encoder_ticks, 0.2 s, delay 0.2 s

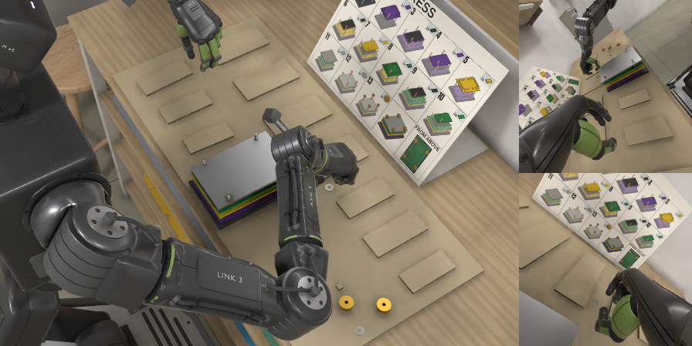R joints 53 29 -71 96 25 -74 65, 536 -91 42, 0 1 -100, 100 1 0, 12, tips 17 28 106, 17 66 108, 7 44 74, -10 40 66, -21 39 60. L joints 50 66 -54 101 102 -66 -51, 437 268 129, 0 -1 -100, -25 97 -1, 30, tips 15 -25 125, 24 -69 126, 6 -70 126, -10 -40 66, -21 -39 60. Torso joints 450. Base. Camera 3 -709 1191, 30 50 -81, 85 -52 0
2646,2380,1240,3141,2334,1207,2784,12,17,28,106,17,66,108,7,44,74,-10,40,66,-21,39,60,2612,2794,1439,3195,3214,1296,1465,30,15,-25,125,24,-69,126,6,-70,126,-10,-40,66,-21,-39,60,450,0,0,2048

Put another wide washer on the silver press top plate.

2641,2366,1219,3093,2328,1248,2789,12,17,28,106,17,66,108,7,44,73,-10,40,66,-21,39,60,2612,2794,1439,3195,3214,1295,1466,29,15,-25,124,24,-69,126,6,-70,126,-10,-40,66,-21,-39,60,449,0,0,2048
